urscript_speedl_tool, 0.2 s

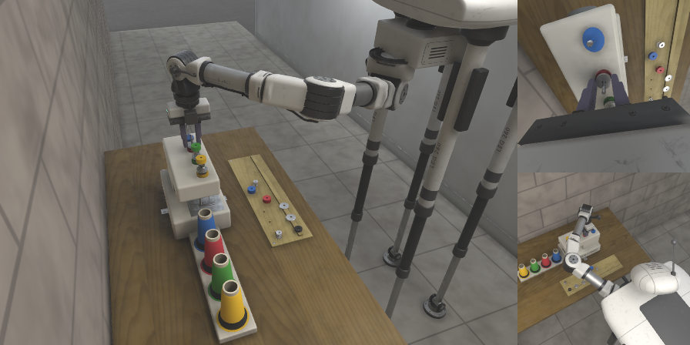R -191 564 942, 0 100 0, 94 0 33, 27. Base. Camera 775, 0 58 81, 100 0 0

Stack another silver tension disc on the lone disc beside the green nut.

speedl(in_tool([0.000, 0.000, 0.000, 0.00, 0.00, 0.00]), a=5)
rq_move(169)
set_base([0.000, 0.000, 0.00])
